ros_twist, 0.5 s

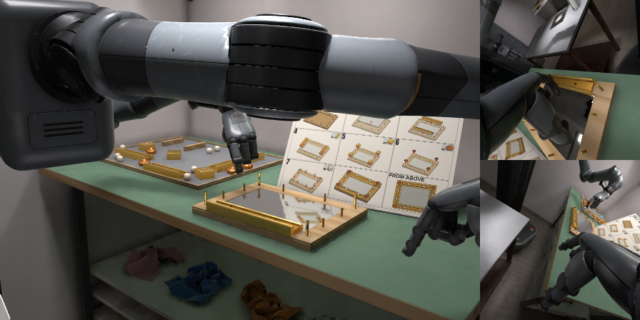R 456 -526 104, -1 1 -100, -10 100 1, 71, tips 17 -13 122, 29 105 124, 6 43 75, -13 40 67. L 473 33 102, 17 -1 -99, 32 95 5, 34, tips 17 -12 110, 27 -80 112, 6 -44 75, -13 -40 67. Base. Camera -112 -860 393, 53 81 -25, 84 -55 1

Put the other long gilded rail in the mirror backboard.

right_twist: {linear: {x: 0.000, y: 0.000, z: 0.000}, angular: {x: 0.00, y: 0.00, z: 0.00}}
right_gripper: {position: 0.070}
right_thumb: {thumb_x: 0.000, thumb_y: 0.000, thumb_z: 0.000}
right_index: {index_x: 0.000, index_y: 0.000, index_z: 0.000}
right_middle: {middle_x: 0.000, middle_y: 0.000, middle_z: 0.000}
right_ring: {ring_x: 0.000, ring_y: 0.000, ring_z: 0.000}
left_twist: {linear: {x: 0.058, y: 0.113, z: 0.024}, angular: {x: 0.19, y: 0.38, z: 0.95}}
left_gripper: {position: 0.034}
left_thumb: {thumb_x: 0.000, thumb_y: 0.000, thumb_z: 0.000}
left_index: {index_x: 0.000, index_y: 0.000, index_z: 0.000}
left_middle: {middle_x: 0.000, middle_y: 0.000, middle_z: 0.000}
left_ring: {ring_x: 0.000, ring_y: 0.000, ring_z: 0.000}
cmd_vel: {linear: {x: 0.000, y: 0.000}, angular: {z: 0.000}}
